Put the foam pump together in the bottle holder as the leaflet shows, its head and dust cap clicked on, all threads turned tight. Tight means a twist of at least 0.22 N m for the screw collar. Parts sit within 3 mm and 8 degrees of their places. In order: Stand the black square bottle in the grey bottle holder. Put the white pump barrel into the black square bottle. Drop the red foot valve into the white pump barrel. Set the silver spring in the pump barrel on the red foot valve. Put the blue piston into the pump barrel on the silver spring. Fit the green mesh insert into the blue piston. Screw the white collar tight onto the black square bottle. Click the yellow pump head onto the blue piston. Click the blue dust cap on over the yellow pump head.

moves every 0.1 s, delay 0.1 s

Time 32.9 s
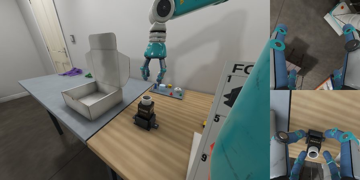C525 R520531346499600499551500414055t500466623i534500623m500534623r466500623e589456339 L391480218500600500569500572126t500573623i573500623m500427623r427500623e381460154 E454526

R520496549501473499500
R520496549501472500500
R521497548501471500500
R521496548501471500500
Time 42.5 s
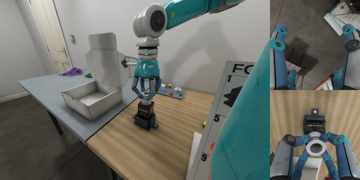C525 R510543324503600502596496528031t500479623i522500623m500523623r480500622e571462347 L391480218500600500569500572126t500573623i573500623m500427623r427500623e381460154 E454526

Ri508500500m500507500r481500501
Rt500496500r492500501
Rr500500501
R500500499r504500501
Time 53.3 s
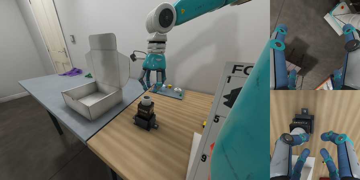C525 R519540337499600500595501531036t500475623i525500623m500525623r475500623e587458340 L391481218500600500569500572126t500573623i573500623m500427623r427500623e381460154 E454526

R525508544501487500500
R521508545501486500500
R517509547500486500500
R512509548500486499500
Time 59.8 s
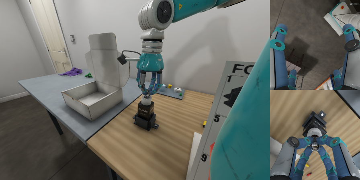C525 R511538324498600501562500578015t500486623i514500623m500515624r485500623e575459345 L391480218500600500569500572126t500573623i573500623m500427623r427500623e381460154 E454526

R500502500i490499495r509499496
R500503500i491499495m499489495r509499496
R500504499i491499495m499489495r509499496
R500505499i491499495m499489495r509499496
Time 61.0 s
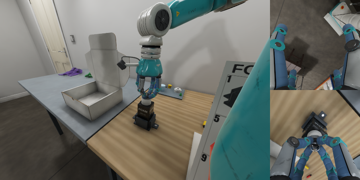C525 R510542324499600501562500578015t500486623i514500623m500515623r485500623e574461346 L391480218500600500569500572126t500573623i573500623m500427623r427500623e381460154 E454526

R501492499i490498495m499490496r509498496
R500489500i490499495m499490495r509499496
R500489500i490498495r509498496
R501492499i491498495m499490495r509498496
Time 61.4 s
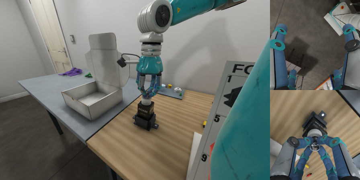C525 R510539324499600501562500579015t500486623i514500623m500515624r485500623e575460346 L391480218500600500569500572126t500573623i573500623m500427623r427500623e381460154 E454526

Ri490498495m499490495r509498496
Ri491498495m499490496r509498496
Ri491498495m499490496r509498496
Ri491498495m499490496r509498496
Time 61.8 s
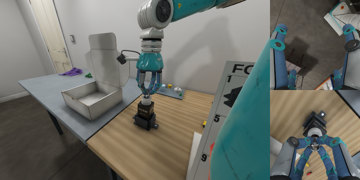C525 R510538324499600501562500578015t500486623i514500623m500515623r485500623e575459345 L391480218500600500569500572126t500573623i573500623m500427623r427500623e381460154 E454526

R500499500t500508496i491498495m499490495r509498496
R500500500i491498496m499490495r509498496
R501502500i491498496m499490495r509498496
R501505500i491498496m499490495r509498496
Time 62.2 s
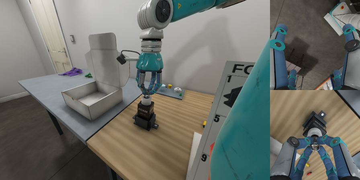C525 R510538324499600501562500578015t500486623i514500623m500515623r485500623e575460346 L391480218500600500569500572126t500573623i573500623m500427623r427500623e381460154 E454526

R500506500i490498495m499490495r509498495
R500506499i490498495m499490495r509498495
R501506499i490498496m499490496r509498496
R501507500i491498496r508498497e497500501
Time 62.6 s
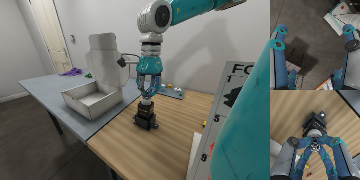C525 R510540324499600501562500578015t500486623i514500623m500514623r485500622e575461346 L391480218500600500569500572126t500573623i573500623m500427623r427500623e381460154 E454526

Ri491498496m499491497r508498497
Ri491498496m499490496r508498497
R501501499i491498496m499490496r508498496
Ri491498496m499490496r509498496
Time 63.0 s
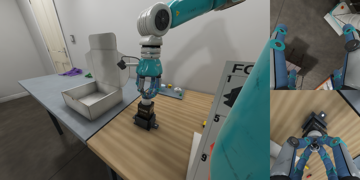C525 R510542324499600501562500578015t500486623i514500623m500515623r485500622e574461346 L391480218500600500569500572126t500573623i573500623m500427623r427500623e381460154 E454526

Ri491498496m499490496r509498496
Ri491498496m499490496r508498497
Ri491498496r508498497
Ri491498496r508498497
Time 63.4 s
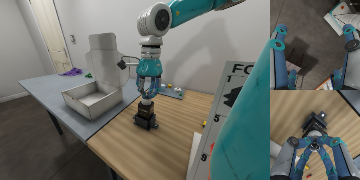C525 R510542324499600501562500578015t500486623i514500623m500515623r485500622e574461346 L391480218500600500569500572126t500573623i573500623m500427623r427500623e381460154 E454526

Ri491498496r509498496
Ri491498496r509498496
Ri491498496r509498496
R501501500499500500500i491498496r508498496
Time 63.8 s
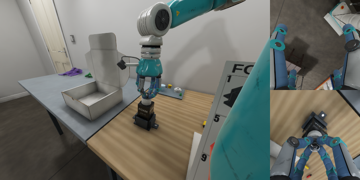C525 R510542324499600501562500578015t500486623i514500623m500515623r485500623e574461346 L391480218500600500569500572126t500573623i573500623m500427623r427500623e381460154 E454526

Ri491498496r508498496
Ri491498496r508498496
Ri491498496r508498496
Ri491498496r508498496
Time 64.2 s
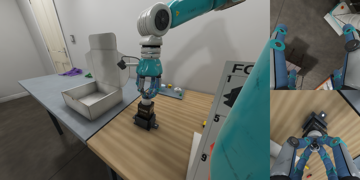C525 R510542324499600501562500578015t500486623i514500623m500515623r485500622e574461346 L391480218500600500569500572126t500573623i573500623m500427623r427500623e381460154 E454526

Ri491498496r508498497
Ri491498496m500491496r508498497
Ri491498496r508498497
Ri491498496r508498496
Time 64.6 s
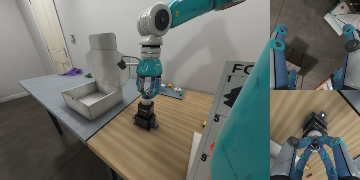C525 R510542324499600501562500578015t500486623i514500623m500515623r485500622e574461346 L391480218500600500569500572126t500573623i573500623m500427623r427500623e381460154 E454526

Ri491498496r508498496
Ri491498495r508498496
Ri491498496r508498497
Ri491498496r508498497
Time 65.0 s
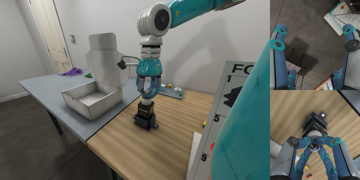C525 R510542324499600501562500578015t500486623i514500623m500515623r485500622e574461346 L391480218500600500569500572126t500573623i573500623m500427623r427500623e381460154 E454526

Ri491498496r508498496
Ri491498496r509498496
Ri491498496r508498496
R501500499i491498496r508498496
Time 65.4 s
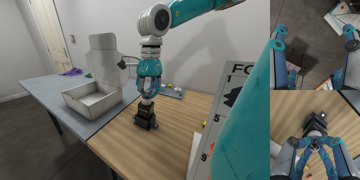C525 R510542324499600501562500578015t500486623i514500623m500515623r485500622e574461346 L391480218500600500569500572126t500573623i573500623m500427623r427500623e381460154 E454526

R501496499i491498496r508498496
R501492500i491498496r508498496
R500488500i491498496r508498497
R500488499i491498496r508498497
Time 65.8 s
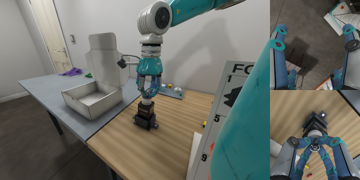C525 R510540324499600500562500578016t500486623i514500623m500515624r485500622e574460346 L391480218500600500569500572126t500573623i573500623m500427623r427500623e381460154 E454526

Rt500509495i491498496r508498497
R501497500i491498496r508498496
Ri491498496r508498496
Rt500508496i491498496r508498496
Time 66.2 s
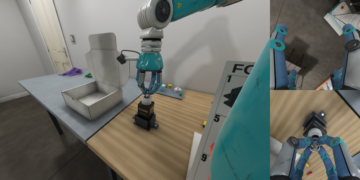C525 R510538324499600500562500578015t500486623i514500623m500515624r485500622e575459345 L391480218500600500569500572126t500573623i573500623m500427623r427500623e381460154 E454526

R500499499i491498496r508498497
R499499500i491498496r508498497
R499500500499500500500i491498496r508498497
R500503500i491498496m500490495r508498496
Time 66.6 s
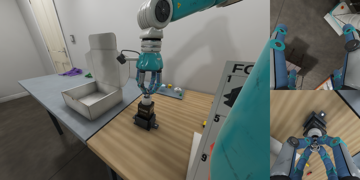C525 R510538324499600500562501578015t500486623i514500623m500515624r485500623e575459345 L391480218500600500569500572126t500573623i573500623m500427623r427500623e381460154 E454526

R500505500i491498496r508498496
R501504500i491498496r508498496
R501502500i491498496m500489495r508498496
R501500500i491498496r508498497
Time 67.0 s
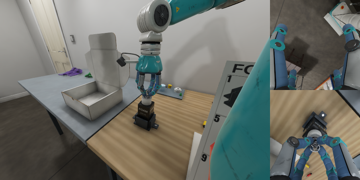C525 R510540324499600499562501578015t500486623i514500623m500515624r485500622e575460346 L391480218500600500569500572126t500573623i573500623m500427623r427500623e382460154 E454526

Ri491498496r508498497
R500499500i491498496r508498497
R499499499i491498496r508498496
Ri491498496r508498496
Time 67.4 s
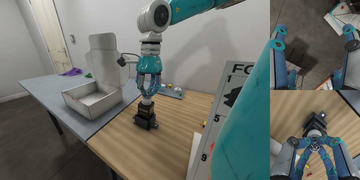C525 R510540324499600499562501578015t500486623i514500623m500515624r485500623e575460346 L391480218500600500569500572126t500573623i573500623m500427623r427500623e381460154 E454526

R500499498i491498496r508498496
R502499499i491498496r508498497
Ri491498496r508498497
R501499500i491498496r508498497
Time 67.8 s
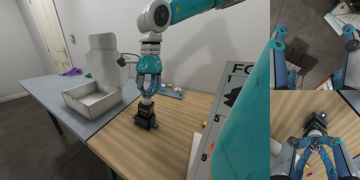C525 R510540324499600499562501578015t500486623i514500623m500515624r485500622e574460346 L391480218500600500569500572126t500573623i573500623m500427623r427500623e381460154 E454526

R500500500i491498496r508498496
R500501500i492498496r508498496
R500502500i492498496r508498496
R501504500i491498496r508498497
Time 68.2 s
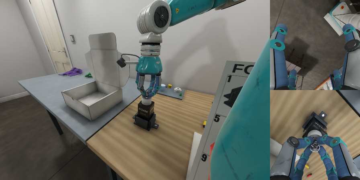C525 R510540324499600499562501578015t500486623i514500623m500515624r485500622e574460346 L391480218500600500569500572126t500573623i573500623m500427623r427500623e381460154 E454526

R501505499i491498496r508498497
Ri491498497r508498497
R500501499i492498496r508498496
Ri492498496r508498496
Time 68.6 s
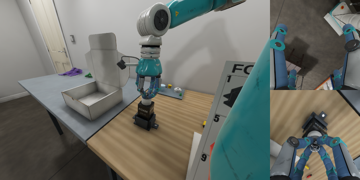C525 R510542324499600500562501578015t500486623i514500623m500515623r485500623e574461346 L391480218500600500569500572126t500573623i573500623m500427623r427500623e381460154 E454526

Ri491498496r508498497
Ri491498497r508498497
R501496500i492498497r508498497
R501492500i491498496r508498497
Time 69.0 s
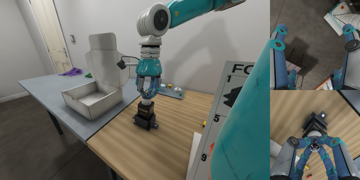C525 R510541324499600500562501578015t500486623i514500623m500515624r485500623e574461346 L391480218500600500569500572126t500573623i573500623m500427623r427500623e381460154 E454526

R500489499i491498496r508498497
R500489499i491498496r508498496
R500492499i491498496r508498496
Ri491498496r508498496
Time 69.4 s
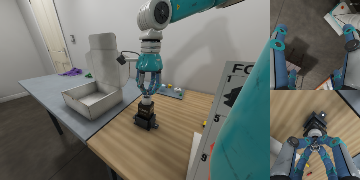C525 R510538324499600499562501578015t500486623i514500623m500515624r485500623e575459346 L391480218500600500569500572126t500573623i573500623m500427623r427500623e381460154 E454526

R501499500i491498496r508498497
Ri491498496r508498497
Ri491498496r508498497
Ri491498496r508498496
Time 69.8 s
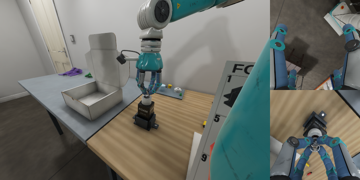C525 R510538324499600499562501578015t500486623i514500623m500515624r485500623e575459345 L391480218500600500569500572126t500573623i573500623m500427623r427500623e381460154 E454526

R500499500498500502500i491498496r508498496
R500499501496500505500i491498496r508498496
R501500501496500505500i491498496r508498497
R502502500i491498496r508498497
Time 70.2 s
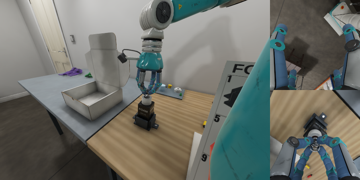C525 R510538324495600496562507578015t500486623i514500623m500515624r485500622e578459345 L391480218500600500569500572126t500573623i573500623m500427623r427500623e381460154 E454526

R500504499i491498496r508498497
R500505499i491498496r508498496
R501505499i491498496r508498496
R501505500i491498496r508498496
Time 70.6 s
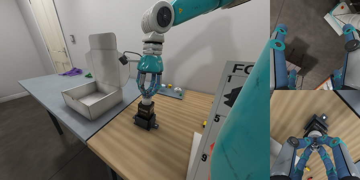C525 R510540324494600495562508578015t500486623i514500623m500515624r485500622e579460345 L391480218500600500569500572126t500573623i573500623m500427623r427500623e382460154 E454526

R500503500i491498496r508498497
Ri491498496r508498497
Ri491498496r508498497
Ri491498496r508498497
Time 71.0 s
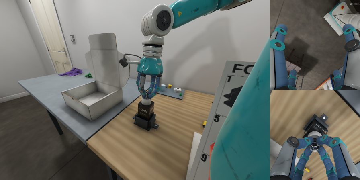C525 R510541324494600495562508578015t500486623i514500623m500515624r485500623e578461345 L391480218500600500569500572126t500573623i573500623m500427623r427500623e381460154 E454526

Rt500508496i492499496r508499497
Rt500504498i496499498m500495498r504499498
R501499499499501500500t500499500i501500500m500501500r500500499
Rt500498500i502500500m500502500r498500500
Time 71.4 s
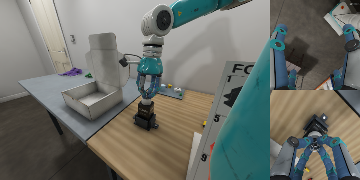C525 R510541324494600495562508578016t500486623i514500623m500515624r485500623e578461345 L391480218500600500569500572126t500573623i573500623m500427623r427500623e381460154 E454526

R500500500500502500500t500497500i503500500m500503500r497500500
Rt500497500i503500500m500504500r496500500
R500499500500501500500t500495500i506500500m500507500r494500500
R502494502m500508500r496500500
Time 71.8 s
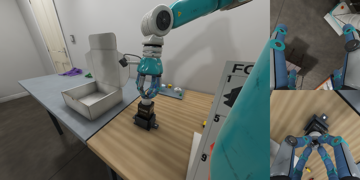C525 R510542324494600494564508577022t500482623i517500623m500517623r481500623e578461345 L391480218500600500569500572126t500573623i573500623m500427623r427500623e381460154 E454526

R503487505t500497500m500507501
R507487515501503500500m500502500
R512494528501507500500t500499500
R516501539500512499500m500499500
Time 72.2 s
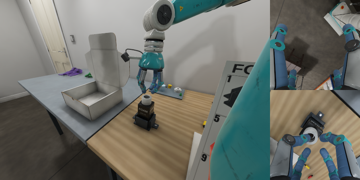C525 R512538329494600495566508574032t500478623i522500623m500524623r478500623e581459343 L391480218500600500569500572126t500573623i573500623m500427623r427500623e382460154 E454526

R518505545500516499500m500499500
R519506548501519499500
R520506549501520499500e506499496
R520507549501521498500e504498498
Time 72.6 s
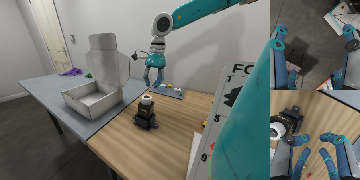C525 R520540349494600497583506556031t500478623i522500623m500523623r478500623e588458340 L391480218500600500569500572126t500573623i573500623m500427623r427500623e381460154 E454526

R520507549501522498500
R519507548500522499500
R519506548500522499500
R519506548501521498500
